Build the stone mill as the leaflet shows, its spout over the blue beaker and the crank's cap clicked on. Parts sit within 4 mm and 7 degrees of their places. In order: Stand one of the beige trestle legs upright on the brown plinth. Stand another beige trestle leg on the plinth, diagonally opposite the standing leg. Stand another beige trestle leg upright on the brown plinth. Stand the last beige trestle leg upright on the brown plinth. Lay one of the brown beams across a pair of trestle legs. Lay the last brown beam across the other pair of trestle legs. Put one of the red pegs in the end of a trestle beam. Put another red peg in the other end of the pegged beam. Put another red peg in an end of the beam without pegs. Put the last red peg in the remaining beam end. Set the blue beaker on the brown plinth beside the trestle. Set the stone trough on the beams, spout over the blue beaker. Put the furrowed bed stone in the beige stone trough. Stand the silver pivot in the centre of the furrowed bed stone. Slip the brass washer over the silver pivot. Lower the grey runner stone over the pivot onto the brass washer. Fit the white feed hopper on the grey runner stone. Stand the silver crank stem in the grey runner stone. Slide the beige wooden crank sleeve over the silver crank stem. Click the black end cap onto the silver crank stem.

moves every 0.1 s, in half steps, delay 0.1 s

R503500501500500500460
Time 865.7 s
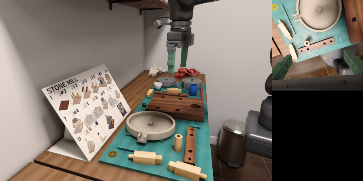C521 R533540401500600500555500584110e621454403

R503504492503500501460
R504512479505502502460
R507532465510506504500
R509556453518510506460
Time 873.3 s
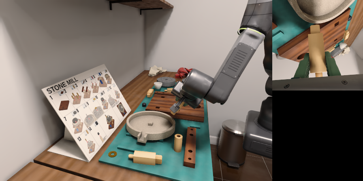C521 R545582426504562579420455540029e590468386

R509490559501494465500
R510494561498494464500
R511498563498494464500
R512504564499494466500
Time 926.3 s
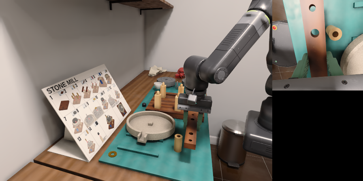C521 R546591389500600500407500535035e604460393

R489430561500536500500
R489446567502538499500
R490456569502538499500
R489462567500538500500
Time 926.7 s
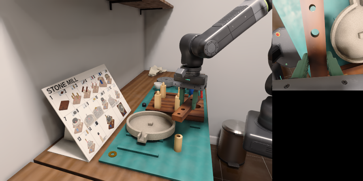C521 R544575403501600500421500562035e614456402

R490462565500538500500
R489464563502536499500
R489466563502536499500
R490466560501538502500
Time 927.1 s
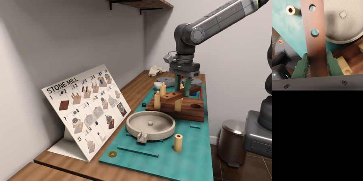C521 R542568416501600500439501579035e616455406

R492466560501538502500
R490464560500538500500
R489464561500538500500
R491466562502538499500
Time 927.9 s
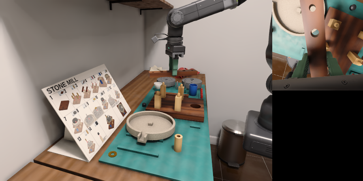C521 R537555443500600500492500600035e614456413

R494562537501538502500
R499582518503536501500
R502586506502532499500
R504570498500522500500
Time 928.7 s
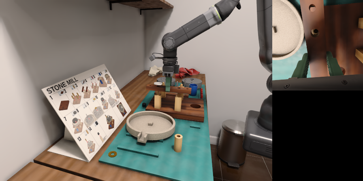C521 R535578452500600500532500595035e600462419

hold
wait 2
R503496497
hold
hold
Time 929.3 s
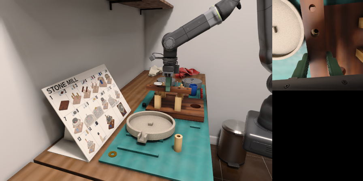C521 R535578452500600500532500595035e600462419

hold
R503504501
R503508503
R503510503
R503510501
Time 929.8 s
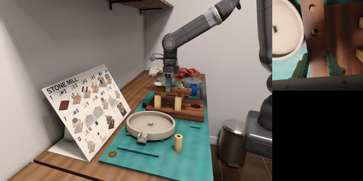C521 R535579452500600500532500595035e599462419

R504514498
R504516498
R502518499
R502518499
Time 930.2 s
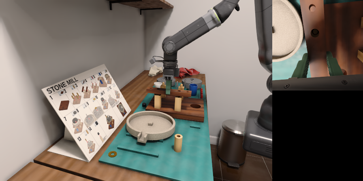C521 R535582452500600500532500595035e598463420

R502512499
hold
hold
R502504499500500500511
hold
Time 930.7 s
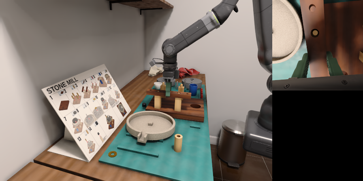C521 R535584452500600500532500595035e596464420

hold
hold
hold
hold
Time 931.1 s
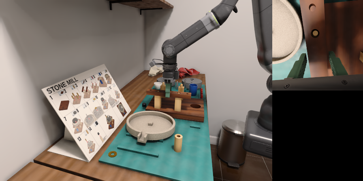C521 R535585452500600500532500595046e596464420

R502484499
R502460499
R505446513
R513448536
R517470562500500500504
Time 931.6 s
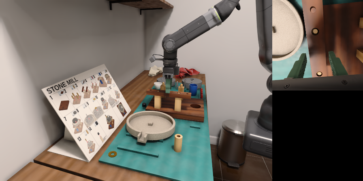C521 R536578453500600500532500595046e600462420

R522506578
R524534583
R524544583
R524544583
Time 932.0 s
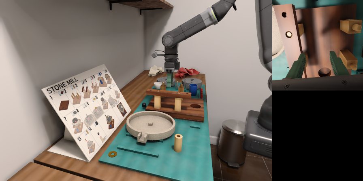C521 R540579471500600500532500595050e598464429

R526544582
R524544583
R523546581
R523546581
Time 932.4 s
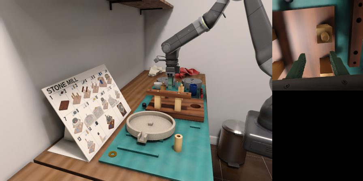C521 R544588487500600500532500595050e594469438

R523544581
R524544579
R522542573
R518536558
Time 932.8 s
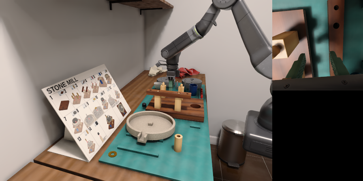C521 R549598505500600500532500595050e591476451

R512528538
R507518521
hold
hold
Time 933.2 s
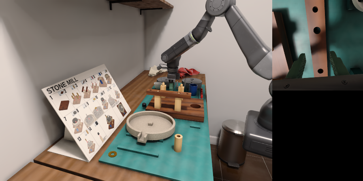C521 R552605515500600500532500595050e589482459

hold
hold
hold
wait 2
R501508497500502500500
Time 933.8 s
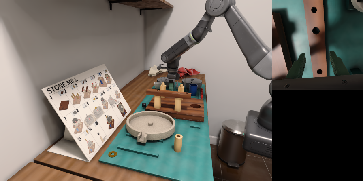C521 R552605514500600500532500595050e589482459

R500518500498502501500
R500522500
R502520499
R501516497
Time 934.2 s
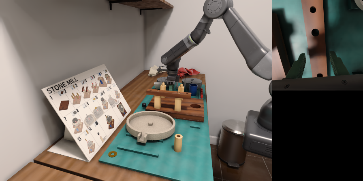C521 R552609515500600499533501595050e588484460

R501514497
R501508497
hold
hold
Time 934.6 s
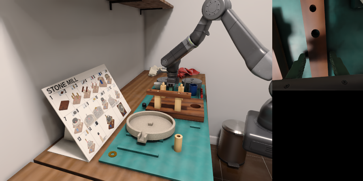C521 R552612514500600499533501595050e586485461

R500498500500500500460
R500500500500500500460
R502500499500500500460
hold
R501498497500500500464
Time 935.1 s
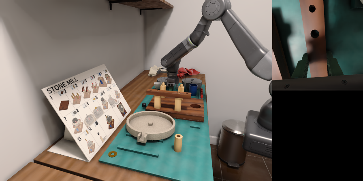C521 R552612515500600499532501595036e586486461

hold
R501494497
R502478499
R502456499
R501430497
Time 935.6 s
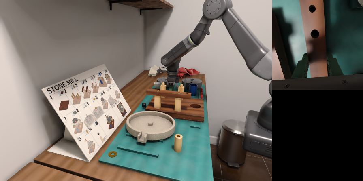C521 R552609515500600499532501595035e587485461

R500410494
R496400480502500499500
R494402464
R491416441
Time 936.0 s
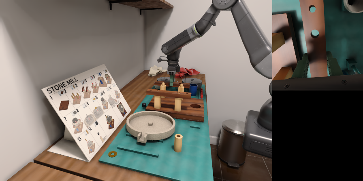C521 R551590512500600500532500595035e593476454

R487436423
R485454411
R485470413
R490490435
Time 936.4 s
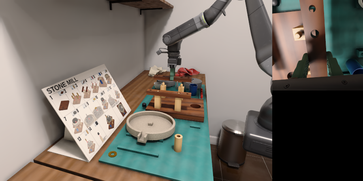C521 R548577495500600500533500595035e599467440

R496506458
R499508481
hold
R501498497
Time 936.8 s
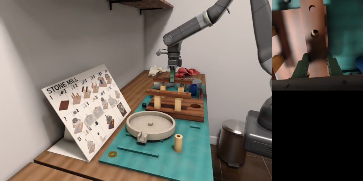C521 R547578488500600500533500595035e600465435

hold
R502498499
R501504502501498502500
R501508502
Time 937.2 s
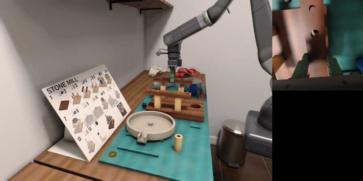C521 R547578487500600500532500595035e600465435

R503510501
R502512499
R502514499
R502516499
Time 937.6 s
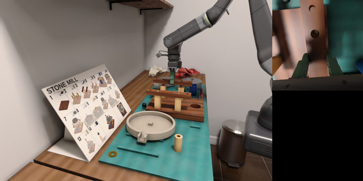C521 R547581488500600500532500595035e599465436

R502518499
R502518499
R501510497
hold
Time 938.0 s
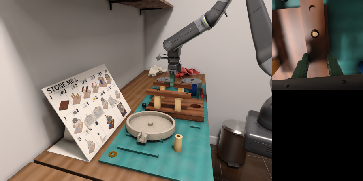C521 R547585488500600500532500595035e597467437

R502502499
hold
R502504499500500500511
hold
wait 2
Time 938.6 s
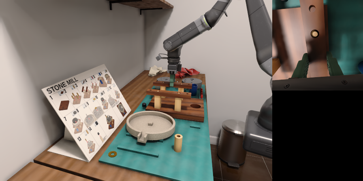C521 R547585488500600500532500595035e597467437

hold
hold
R501492497
R501470497
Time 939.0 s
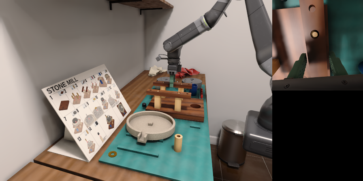C521 R547585488500600500532500595046e597467438

R506448500
R528438504500504500500
R551444507500508500484
R576472510500510500500
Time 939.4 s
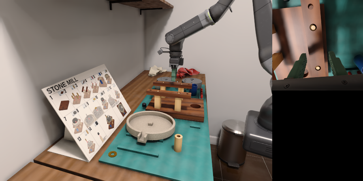C521 R552573489499600500534500594046e606462434

R590502512500510500500
R595518515500512500500
R596524512499512498500
R596528512499514498500
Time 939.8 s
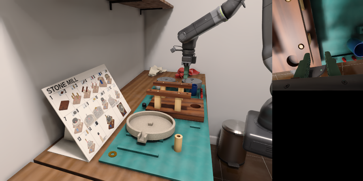C521 R569575491499600500541500591030e613459433

R592534514500514500500
R583546511502512499500
R571560509501512497500
R552572506499510498500
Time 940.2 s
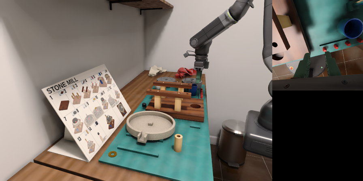C521 R588584494500600500550500587030e618459436

R534574503500508500500
R517560499502506499500
R506540500
R502518499
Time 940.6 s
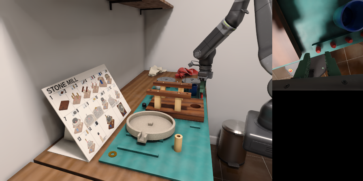C521 R595599495500600500555500584030e614463446

hold
R501498497
hold
R499500498
R502508499
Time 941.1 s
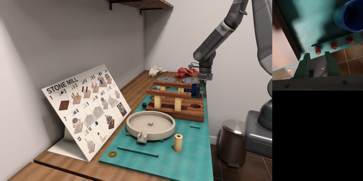C521 R595600495500600500555500584030e613464447

R502516499500502500500
R502522499
R500526500
R502524499
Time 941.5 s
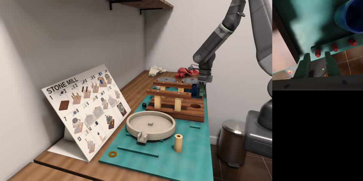C521 R595605495500600500555500583030e610466451

R501520497
R501512497
hold
hold
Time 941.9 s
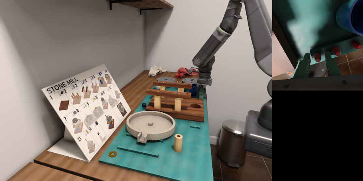C521 R595608495500600500555500583030e608468453

R500498500500500500470
hold
R501498497
hold
hold
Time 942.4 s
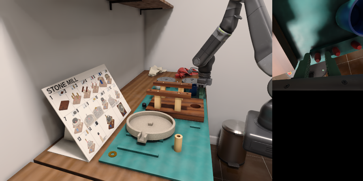C521 R595608495500600500555500583013e608468453

hold
hold
R500490500
R502478499
R501470497
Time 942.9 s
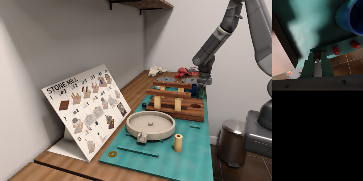C521 R595606495500600500555500583013e609467451

R499466498
R497456497
R493442494
R484428487
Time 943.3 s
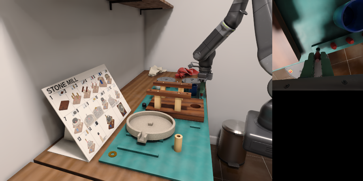C521 R594596495500600500555500583013e614462445

R473420481
R459422474
R448430468
R439440463
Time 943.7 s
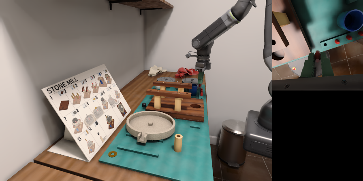C521 R587581491500600500556500583013e619458435

R434448460
R434462460
R440478464
R460500476
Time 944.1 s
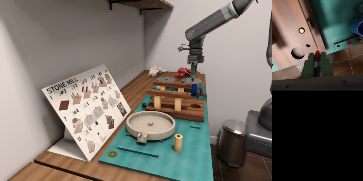C521 R571571482501600500555499583013e619456426

R479516487
R493514494
R499506498
hold
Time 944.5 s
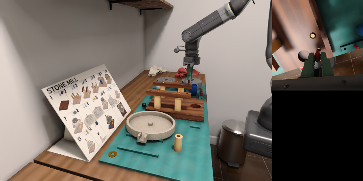C521 R568574480500600500555500583013e617457427

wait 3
R503502501
R503506503
R503510503
R503512501
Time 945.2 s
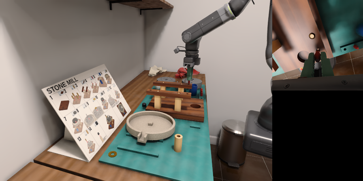C521 R569575480500600500555500583013e617457427

R502514499
R501516497
R501518497
R502518499
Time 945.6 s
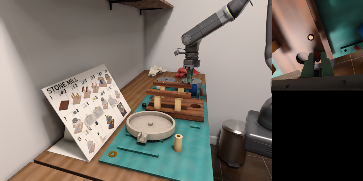C521 R569578481500600500556500583013e615458429

R500510500
hold
hold
R502502499500500500511
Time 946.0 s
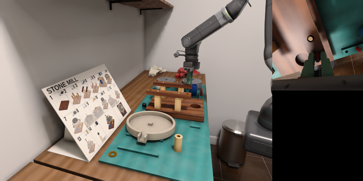C521 R569580481500600500555500583013e613458430

hold
hold
hold
R500494500
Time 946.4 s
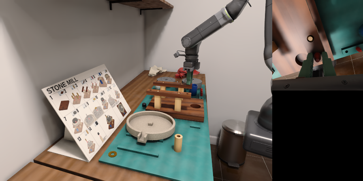C521 R569580481500600500555500583024e613458430

R501470497
R504448500
R519448514
R536466528500500500506
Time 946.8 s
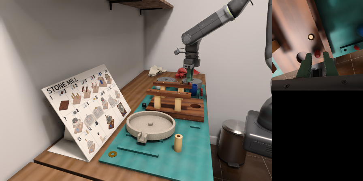C521 R570573481500600500555500583024e618456427

R548506538
R555542544
R556562546
R555566544
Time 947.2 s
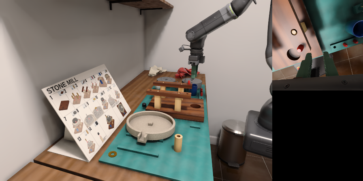C521 R580577490500600500555500583029e618458433

R555564544
R554564542
R551562539
R544556534
